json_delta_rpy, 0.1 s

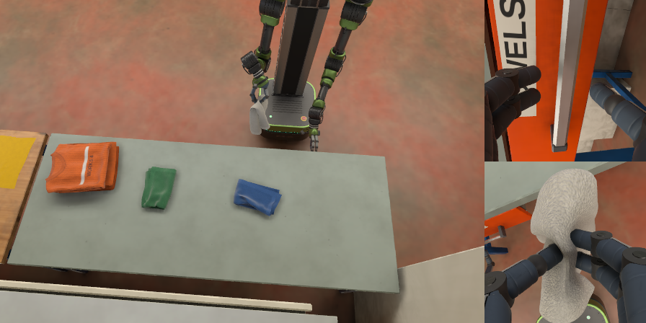R 520 -259 1001, 54 -1 -84, -23 -96 -14, 5, tips 0 -10 142, 12 12 146, -12 12 146. L 645 112 684, 99 1 -17, -17 0 -99, 45, tips 0 32 145, 12 -30 147, -12 -30 147. Base. Camera 1602 -307 2599, -40 -1 -91, -6 100 2

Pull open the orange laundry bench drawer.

{"right": {"grip": 0.00}, "left": {"position": {"x": 1.1, "y": 0.3, "z": -0.1}, "grip": 0.36}}
